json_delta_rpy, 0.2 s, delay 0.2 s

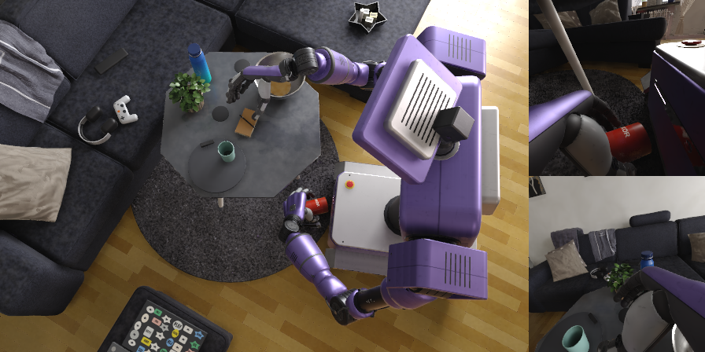R 796 -274 671, 35 60 -72, 87 -50 0, 105, tips 26 16 218, 37 147 219, 7 147 219, -21 148 213, -48 152 191. L 435 -36 66, -46 -18 -87, -36 93 0, 97, tips 26 -21 218, 37 -143 219, 7 -144 219, -22 -145 213, -48 -149 191. Camera 496 531 2266, 10 -30 -95, -99 -16 -5

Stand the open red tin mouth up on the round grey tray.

{"left": {"grip": 0.49, "thumb": {"thumb_x": 0.2, "thumb_y": -3.1, "thumb_z": 0.0}, "index": {"index_x": -0.1, "index_y": 4.2, "index_z": 0.0}, "middle": {"middle_x": 0.0, "middle_y": 4.4, "middle_z": 0.1}, "ring": {"ring_x": 0.0, "ring_y": 4.5, "ring_z": 0.0}, "little": {"little_x": 0.1, "little_y": 3.5, "little_z": 0.1}}}
